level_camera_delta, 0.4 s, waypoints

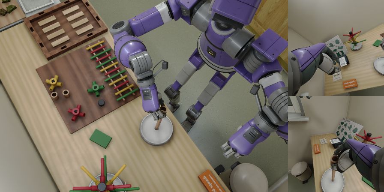R 135 998 375, 48 88 -6, -11 -1 -99, 22, tips 15 27 124, 24 65 125, 5 64 125, -10 43 56. L 319 817 196, 0 100 0, 72 0 70, 14, tips 15 -32 124, 23 -61 125, 6 -61 125, -10 -40 66. Base. Camera 1266, 6 92 40, 100 -6 0

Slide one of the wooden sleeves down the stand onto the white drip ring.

R501643500500500500485t502526490i498488497m500487494r500500500 L500500500500500500501t500500500i500500500m500500500r500500500 B500500500
